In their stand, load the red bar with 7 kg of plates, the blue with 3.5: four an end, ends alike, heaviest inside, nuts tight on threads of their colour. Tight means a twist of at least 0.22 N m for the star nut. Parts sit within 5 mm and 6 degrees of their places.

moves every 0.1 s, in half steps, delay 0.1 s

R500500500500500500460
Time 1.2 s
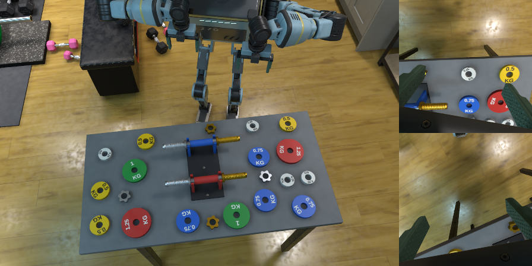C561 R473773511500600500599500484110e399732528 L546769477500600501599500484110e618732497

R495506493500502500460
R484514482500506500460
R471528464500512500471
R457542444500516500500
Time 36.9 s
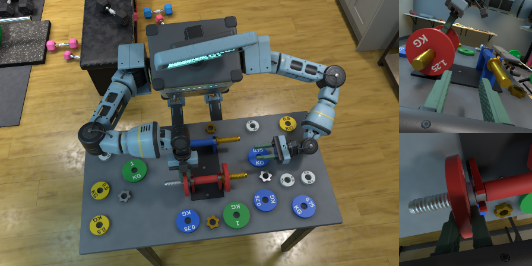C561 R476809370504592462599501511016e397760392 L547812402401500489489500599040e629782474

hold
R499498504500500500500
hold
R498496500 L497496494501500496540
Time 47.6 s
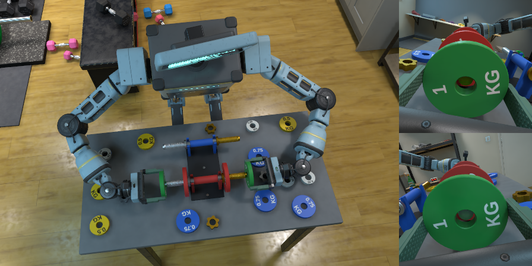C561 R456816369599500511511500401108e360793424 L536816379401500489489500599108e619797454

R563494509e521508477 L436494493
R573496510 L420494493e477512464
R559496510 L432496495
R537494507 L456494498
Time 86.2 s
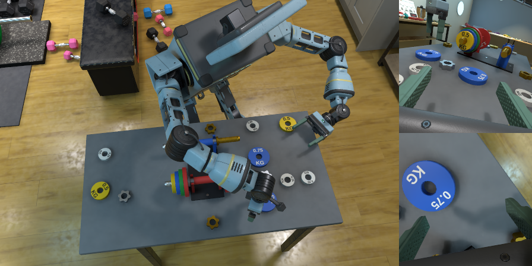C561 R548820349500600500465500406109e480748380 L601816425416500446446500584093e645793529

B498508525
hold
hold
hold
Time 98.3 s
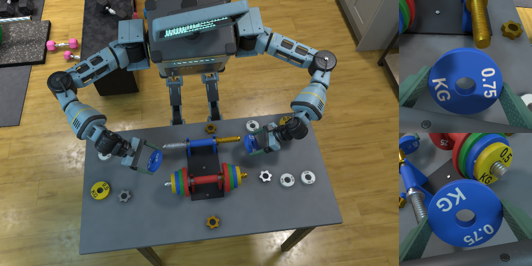C561 R446809392582557490476519405094e352767456 L543821417419559500506508599094e620774486

R498510532489484466500 L490482513503494535500
R495510534488484468500 L488484513503494535500
R495506534488484468500 L486484510503492535500e504518517
R497504534489484466500 L488482511503492535500e504514517
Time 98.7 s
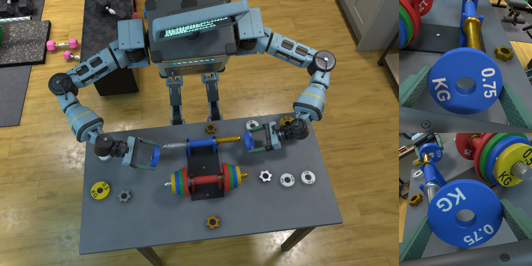C561 R445812398593537496490515402094e349774461 L541819419408539497499507600094e621778489

R497504538489484466500 L488482513503492535500
R497504540489484466500 L486484512503494535500
R501504538488484468500 L484486512504494533500
R507506537490486470500 L483486508504494531500
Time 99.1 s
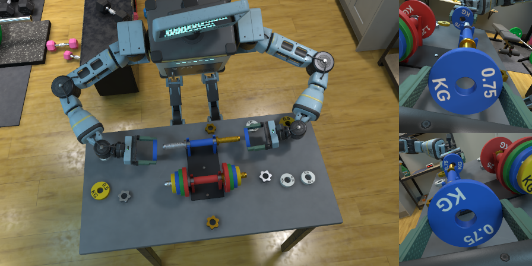C561 R444814406599513505504506400094e349782464 L539816421401514492492503600094e621783493

R518508529493490479500e511522491 L479492505503496523500
R524508517496494487500 L479500503500498512500
R517502508 L486500500
L494498501500500502500
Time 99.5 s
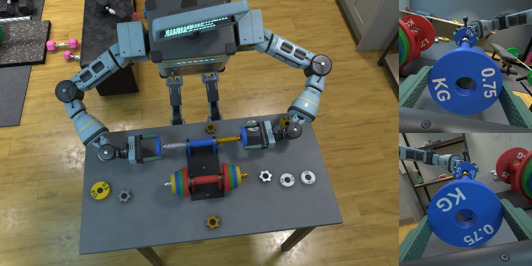C561 R448816411599500511511500401094e351787463 L534815421401501489489500599094e620788493

hold
L500498502500500502500
hold
R500498500500500498500
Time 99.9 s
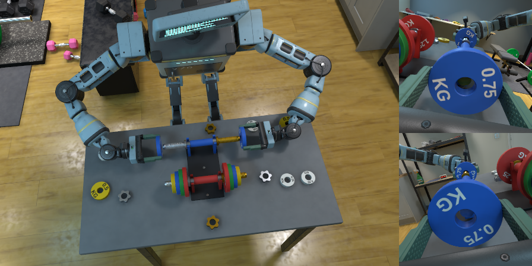C561 R448816411599500511511500401094e351787463 L534815422401501489489500599094e620788493

hold
L502496500
L502494500
hold
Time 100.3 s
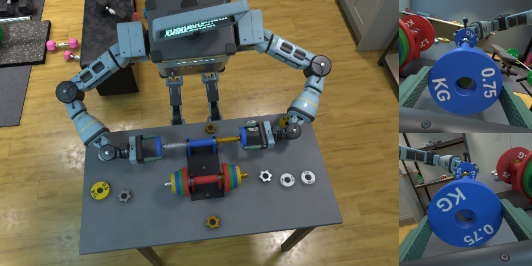C561 R448816411599500511511500401094e351788463 L534815421401501489489500599094e620788493

hold
hold
R510498501 L492500501
R522500503 L480504499500500502500
R538500505 L462502497
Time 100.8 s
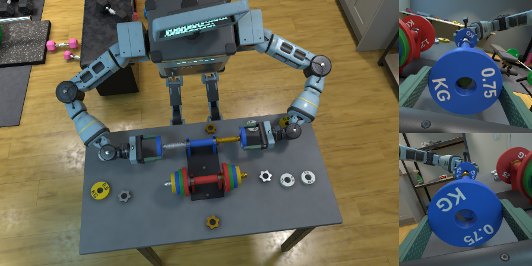C561 R450816411599500511511500401094e352788462 L533815421401501489489500599094e620789492

R553496507 L448498495
R571496510 L426496494
R583496511 L416498492e475516458
R571496510 L428498492
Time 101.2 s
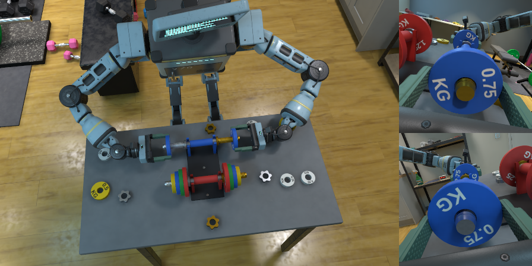C561 R463816413599500511511501401094e357792457 L520816420401500489489500599095e615792485

R548496507e521506479 L452496495
R522496505 L476496499
hold
hold
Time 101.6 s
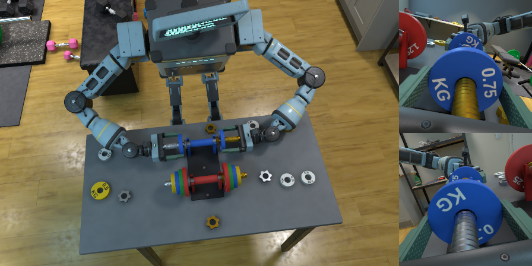C561 R471816414599500511511501401094e360793454 L512816419401500489489500599095e613794482

hold
R504500503498500500515 L496498501500500500515
hold
hold
hold
